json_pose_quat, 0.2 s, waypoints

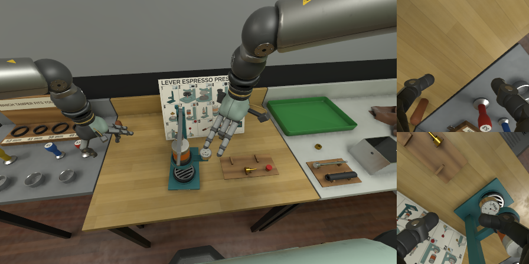R 470 -152 253, -1 6 -100, -74 67 5, 48, tips 0 -40 138, 23 102 130, 0 26 131, -23 102 130. L 547 304 147, 3 1 -100, -64 77 -1, 74, tips 0 47 145, 23 -102 129, 0 -45 146, -23 -101 131. Base. Camera 133 -9 642, 66 -9 -74, -13 -99 0
{"right": {"position": [0.470, -0.152, 0.253], "rotation": [0.006, -0.407, 0.913, 0.028], "gripper": 0.048, "thumb": [0.000, -0.040, 0.138], "index": [0.023, 0.102, 0.130], "middle": [0.000, 0.026, 0.131], "ring": [-0.023, 0.102, 0.130]}, "left": {"position": [0.547, 0.304, 0.147], "rotation": [0.016, -0.338, 0.941, -0.002], "gripper": 0.074, "thumb": [0.000, 0.047, 0.145], "index": [0.023, -0.102, 0.129], "middle": [0.000, -0.045, 0.146], "ring": [-0.023, -0.101, 0.131]}, "base": [0.000, 0.000, 0.000]}

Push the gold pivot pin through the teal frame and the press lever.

{"right": {"position": [0.465, -0.178, 0.224], "rotation": [0.004, -0.474, 0.880, 0.023], "gripper": 0.034, "thumb": [0.000, -0.030, 0.129], "index": [0.023, 0.102, 0.129], "middle": [0.000, 0.021, 0.131]}, "left": {"gripper": 0.075, "index": [0.023, -0.103, 0.129], "middle": [0.000, -0.046, 0.146], "ring": [-0.023, -0.103, 0.128]}}
